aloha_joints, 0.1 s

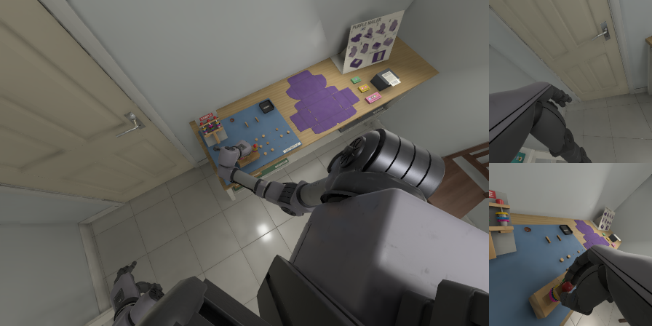R joints 1 -5 73 -43 -81 104, 384 -334 983, -1 1 -100, -7 -100 0, 22, tips 15 29 124, 22 66 125, 5 65 125, -12 41 59, -27 39 53. L joints -14 6 128 4 -77 4, 390 290 1165, 0 0 -100, -100 0 0, 96, tips 15 12 123, 26 -105 124, 5 -106 125, -16 -106 122, -40 -102 103. Torso joints 776. Base. Camera 187 -45 1861, 16 -27 -95, -86 -51 0
[-0.238, 0.110, 2.233, 0.072, -1.348, 0.069, 1.00, 0.015, 0.012, 0.123, 0.026, -0.105, 0.124, 0.005, -0.106, 0.125, -0.016, -0.106, 0.122, -0.040, -0.102, 0.103, 0.022, -0.092, 1.269, -0.742, -1.414, 1.807, 0.23, 0.015, 0.029, 0.124, 0.022, 0.066, 0.125, 0.005, 0.065, 0.125, -0.012, 0.041, 0.059, -0.027, 0.039, 0.053, 0.776, 0.000, 0.000, 0.000]

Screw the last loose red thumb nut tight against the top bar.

[-0.238, 0.109, 2.233, 0.071, -1.347, 0.069, 1.00, 0.015, 0.012, 0.123, 0.026, -0.105, 0.124, 0.005, -0.106, 0.125, -0.016, -0.106, 0.122, -0.040, -0.102, 0.103, -0.119, -0.067, 1.418, -0.737, -1.125, 1.430, 0.23, 0.015, 0.029, 0.124, 0.022, 0.066, 0.125, 0.005, 0.066, 0.125, -0.012, 0.041, 0.064, -0.027, 0.038, 0.057, 0.776, 0.000, 0.000, 0.000]
